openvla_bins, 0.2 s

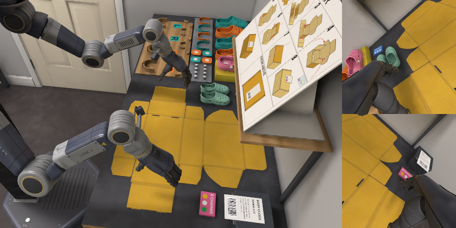R -43 181 823, -16 66 73, 98 20 4, 96, tips 15 -12 123, 21 106 124, 4 106 125, -13 107 122, -28 104 102. L 10 -138 1120, -16 66 73, -98 -19 -4, 96, tips 15 12 123, 21 -106 124, 4 -106 125, -13 -107 122, -28 -104 102. Base. Camera 1618, 2 -68 -73

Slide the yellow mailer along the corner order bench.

129 130 130 128 128 128 255 128 130 128 128 126 128 128 126 128 128 126 128 128 127 129 129 130 130 128 128 128 255 128 126 128 128 130 128 128 130 128 128 130 128 128 129 129 128 128 128
